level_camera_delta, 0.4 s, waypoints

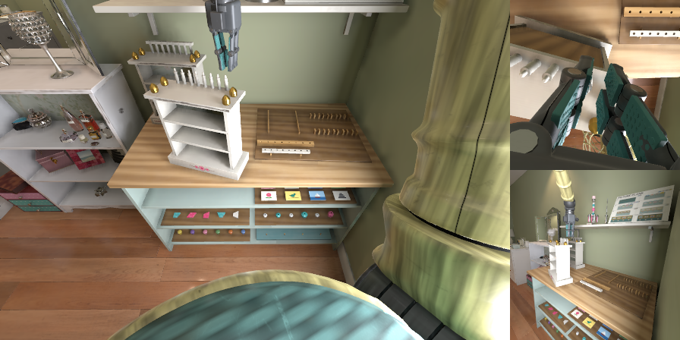R -82 229 671, 0 100 0, 95 0 -32, 16. Base. Camera 615, 0 73 69, 100 0 0

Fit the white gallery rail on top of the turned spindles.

R602539543499541493520
